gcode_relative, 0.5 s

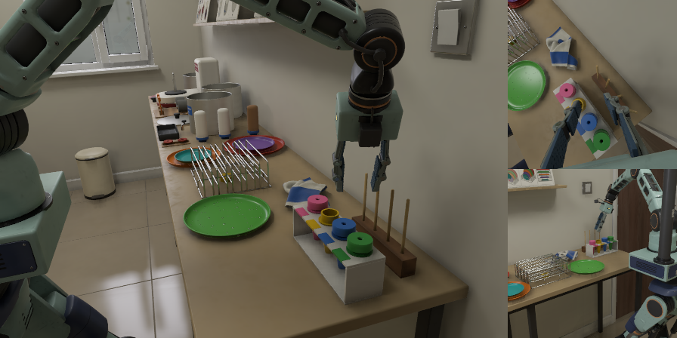R 654 -105 178, 17 36 -92, 91 -41 1, 54. Base. Camera 284 -669 466, 26 89 -37, 95 -30 -5

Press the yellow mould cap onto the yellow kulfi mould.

G91 G1 X53.7 Y45.7 Z8.4 A-2.5 B1.7 C7.9 S54.0
